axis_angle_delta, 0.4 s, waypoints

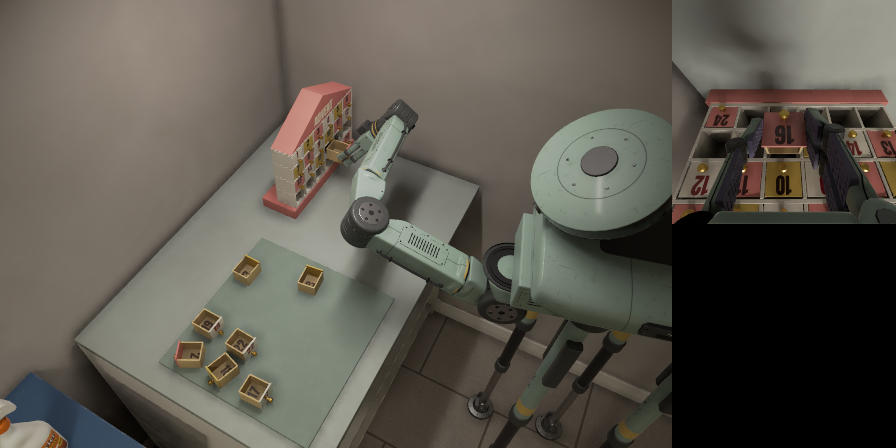R 696 -422 131, 59 -14 -79, 24 97 1, 49. Base. Camera 406 774 1255, 18 -62 -76, -97 -26 -1

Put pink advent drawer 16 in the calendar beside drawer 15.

position: 3.6 -0.8 -0.2; rotation: -0.57 -0.77 0.29 0.1; gripper: 4.0
base: 0.0 0.0 0.0
